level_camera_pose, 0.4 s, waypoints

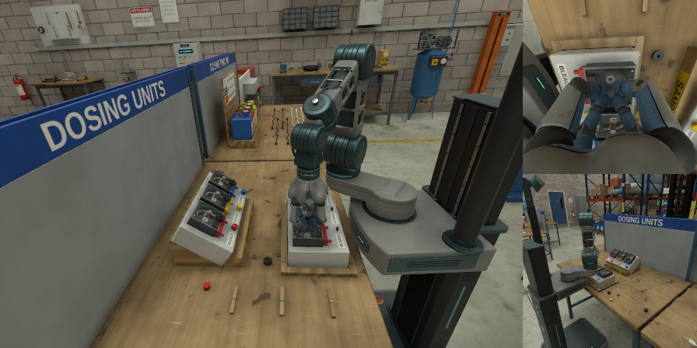R 109 487 606, 2 100 0, -61 1 79, 11, tips 0 -14 158, 17 0 158, 0 16 158, -14 0 158. Base. Camera 612, -2 46 89, 100 5 0
R527622401502600500439501579011t500500500i500500500m500500500r500500500 B500500500

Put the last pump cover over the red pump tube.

R527621401502600500439501579024t500492500i504500500m500505499r492500499
